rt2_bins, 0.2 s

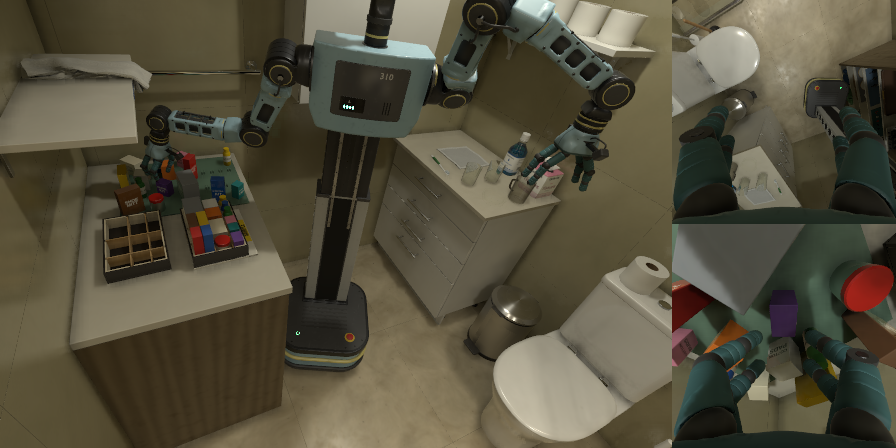R -37 -687 104, -7 -24 -97, 96 -30 0, 43, tips 19 -30 131, 19 30 131, -19 30 131, -19 -30 131. L 326 465 459, 0 0 -100, 0 -100 0, 112, tips 19 66 131, 19 -66 131, -19 -66 131, -19 66 131. Base. Camera 1070 -127 863, -77 8 -64, -1 99 13

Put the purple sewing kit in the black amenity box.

0 127 128 118 128 128 126 156 128 128 128 128 128 128 128 128 128 128 128 128 128 128 128 128 128 128 0 128 128 128 128 128 128 128 128 128 128 128 128 128 128 128
